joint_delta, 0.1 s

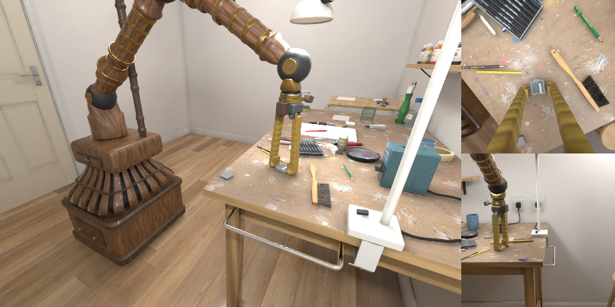R joints -87 48 76 0 56 -70, 72 1034 21, 0 0 -100, 38 92 0, 51. Camera 741 1179 352, -81 -43 -40, -47 88 0

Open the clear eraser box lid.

R500500500500500500469
